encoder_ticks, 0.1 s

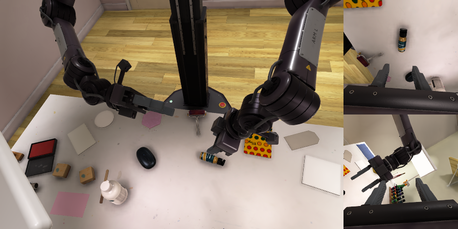R joints 37 32 -57 83 -24 31 -26, 542 66 1061, 19 98 0, 42 -8 90, 66. L joints 51 33 -51 59 -83 -9 1, 534 186 896, -8 -42 -91, 98 -20 0, 50. Torso joints 840. Camera 817 209 1461, -53 -25 -81, -21 97 -16
2470,2412,1397,2997,1771,2403,1749,66,2625,2429,1463,2723,1105,1944,2057,50,840

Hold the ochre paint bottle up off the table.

2469,2415,1401,3005,1769,2398,1752,66,2624,2432,1467,2731,1100,1942,2063,50,816
